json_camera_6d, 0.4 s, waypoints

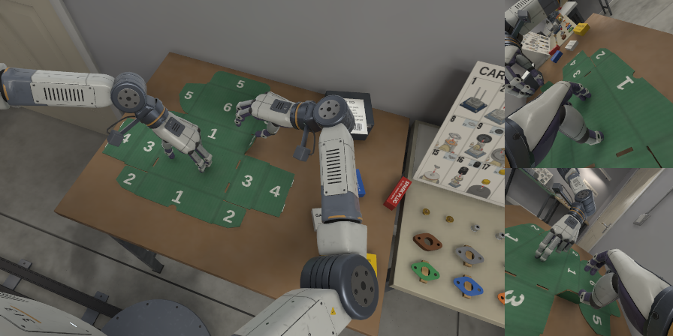R -5 -101 776, -42 25 87, -79 -57 -22, 40, tips 15 21 123, 24 76 125, 6 76 125, -10 40 66, -21 39 59. L -169 -20 808, 0 49 87, -93 -32 18, 77, tips 15 -2 124, 24 -93 125, 6 -95 125, -10 -40 67, -22 -39 60. Camera 1513, 1 -49 -87
{"right": {"position": [-0.005, -0.101, 0.776], "rotation": [-0.442, 0.783, -0.438, -0.793, -0.569, -0.217], "gripper": 0.040, "thumb": [0.015, 0.021, 0.123], "index": [0.024, 0.076, 0.125], "middle": [0.006, 0.076, 0.125], "ring": [-0.010, 0.040, 0.066], "little": [-0.021, 0.039, 0.059]}, "left": {"position": [-0.169, -0.020, 0.808], "rotation": [-0.365, 0.811, -0.457, -0.931, -0.319, 0.178], "gripper": 0.077, "thumb": [0.015, -0.002, 0.124], "index": [0.024, -0.093, 0.125], "middle": [0.006, -0.095, 0.125], "ring": [-0.010, -0.040, 0.067], "little": [-0.022, -0.039, 0.060]}}

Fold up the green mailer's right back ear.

{"right": {"position": [0.038, -0.075, 0.793], "rotation": [-0.443, 0.779, -0.443, -0.787, -0.574, -0.224], "gripper": 0.040, "thumb": [0.016, 0.020, 0.124], "index": [0.024, 0.076, 0.125], "middle": [0.006, 0.075, 0.125], "ring": [-0.010, 0.041, 0.066], "little": [-0.021, 0.039, 0.059]}, "left": {"position": [-0.172, -0.014, 0.821], "rotation": [-0.369, 0.805, -0.464, -0.929, -0.323, 0.180], "gripper": 0.084, "thumb": [0.011, 0.003, 0.124], "index": [0.024, -0.093, 0.125], "middle": [0.006, -0.099, 0.125], "ring": [-0.010, -0.040, 0.067], "little": [-0.021, -0.039, 0.060]}}
